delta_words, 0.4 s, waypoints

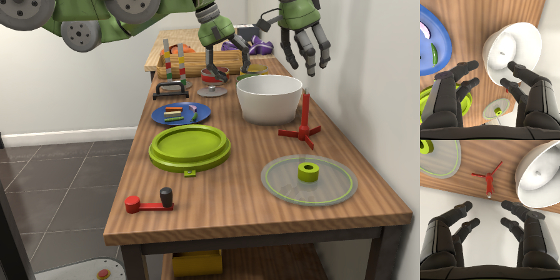R 211 218 817, 29 95 10, -31 0 95, 51, tips 18 -39 147, 18 28 147, -18 28 147, -18 -28 147. L 48 271 965, 37 93 2, 93 -37 5, 51, tips 18 39 147, 18 -28 147, -18 -28 147, -18 28 147. Base. Camera 410, -2 44 90, 100 5 0

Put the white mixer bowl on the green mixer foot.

R right 16 down 21 away 3 tipright 1 close 28t500516497i500480494m500480494r500520494 L left 1 down 1 tipaway 0 close 28t500482497i500520495m500520495r500480495 B500500500
